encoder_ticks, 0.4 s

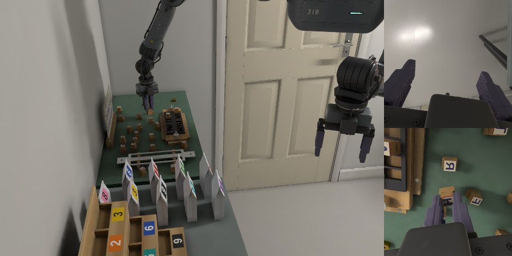R joints -32 88 -63 65 6 23 46, 8 -758 66, 0 0 -100, 71 -70 0, 17. L joints 34 -14 -17 78 -4 -115 25, 565 29 291, 0 0 -100, 0 -100 0, 94. Torso joints 669. Base. Camera 1365 -96 773, -83 -27 -48, -30 95 -2
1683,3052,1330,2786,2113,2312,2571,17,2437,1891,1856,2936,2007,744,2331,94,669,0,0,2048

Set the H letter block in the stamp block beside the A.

1648,3153,1275,2962,2207,2220,2734,9,2437,1891,1856,2936,2007,744,2331,94,669,0,0,2048
